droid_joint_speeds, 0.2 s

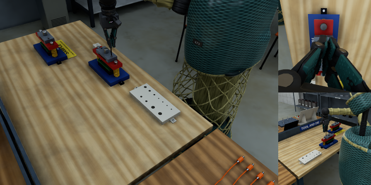R joints 106 60 91 124 -75 -97 -4, 582 -235 1036, 0 1 -100, 94 -35 0, 4. Torso joints 562. Base. Camera 1162 624 1632, -50 -56 -67, -75 66 1

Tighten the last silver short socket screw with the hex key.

[0.09, -0.01, -0.13, -0.05, 0.02, 0.03, 1.91, 1.00, 0.004, 0.000, 0.000, 0.00]
